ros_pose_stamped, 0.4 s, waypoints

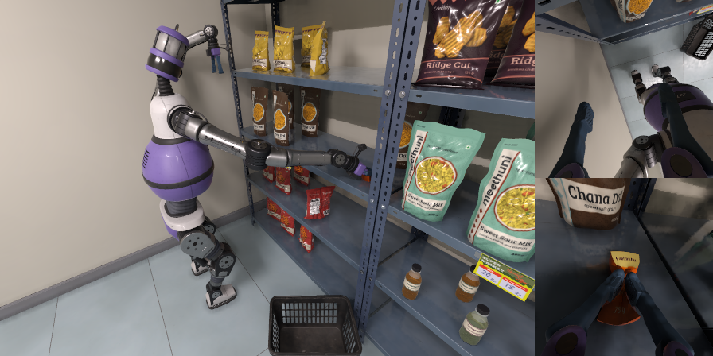R 673 -718 942, 80 -33 -50, -38 -92 0, 2. L 409 260 1346, 0 0 -100, 0 -100 0, 100. Camera -188 -1311 1482, 43 77 -48, 85 -52 -8
right_pose: {position: {x: 0.6729, y: -0.7181, z: 0.9419}, orientation: {x: 0.848, y: -0.170, z: 0.493, w: 0.096}}
right_gripper: {position: 0.0018}
left_pose: {position: {x: 0.4095, y: 0.2601, z: 1.3463}, orientation: {x: -1.000, y: 0.000, z: 0.000, w: 0.000}}
left_gripper: {position: 0.1000}

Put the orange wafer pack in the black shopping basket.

right_pose: {position: {x: 0.6616, y: -0.7135, z: 0.9659}, orientation: {x: 0.850, y: -0.166, z: 0.491, w: 0.093}}
right_gripper: {position: 0.0007}
left_pose: {position: {x: 0.4095, y: 0.2600, z: 1.3462}, orientation: {x: -1.000, y: 0.000, z: 0.000, w: 0.000}}
